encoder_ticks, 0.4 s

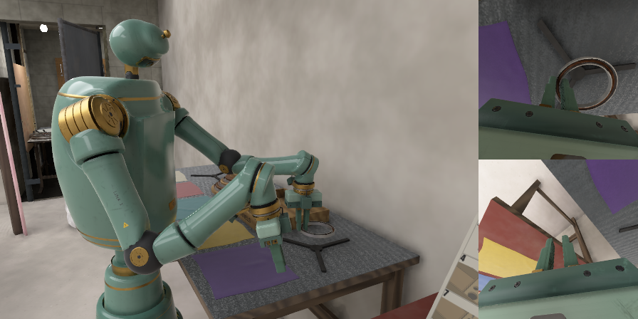R joints 27 14 -10 110 77 -150 77, 480 -250 140, 25 -1 -97, 1 100 -1, 16. L joints 53 0 -35 59 69 -125 -4, 553 89 85, -1 0 -100, 98 20 -1, 11. Torso joints 380. Base. Camera 471 -947 540, -11 97 -22, 99 12 -1
2351,2208,1934,3296,2928,347,2921,16,2647,2045,1652,2722,2838,624,1997,11,380,0,0,2048

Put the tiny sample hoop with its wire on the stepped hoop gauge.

2350,2208,1934,3297,2928,346,2921,16,2662,2038,1683,2773,2909,497,2082,0,380,0,0,2048
